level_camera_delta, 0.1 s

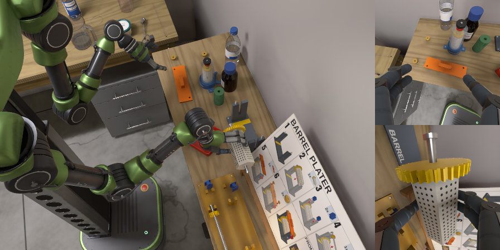R 98 1169 547, 78 62 5, 61 -78 14, 55, tips 0 -36 145, 12 36 146, -12 37 146. L -205 1140 957, 51 79 35, 40 14 -91, 92, tips 0 56 145, 12 -54 146, -12 -54 146. Base. Camera 1356, -6 87 48, 100 7 0

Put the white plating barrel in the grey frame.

R502483570501502500485t500515497i500487498m500487498 L500500500500500500501t500501500i500500500m500500500 B500500500
